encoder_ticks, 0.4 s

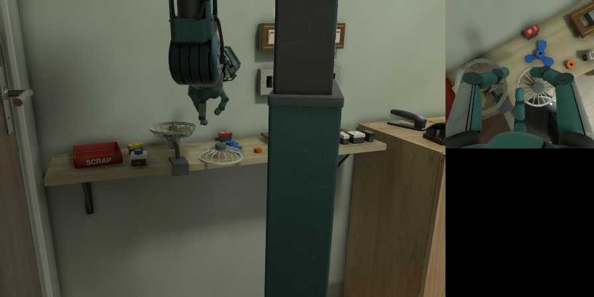R joints 89 -5 97 57 -49 87, 172 -425 133, 12 -56 -82, -85 37 -38, 44, tips 0 -30 152, 26 15 153, -26 15 153. Torso joints 806. Base. Camera -126 700 365, 21 -94 -28, -98 -21 -1
3064,1994,3154,2697,1492,3040,44,0,-30,152,26,15,153,-26,15,153,806,0,0,2048

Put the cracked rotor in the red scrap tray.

2969,1927,3165,2916,1490,2662,44,0,-30,153,26,15,152,-26,15,153,806,0,0,2048
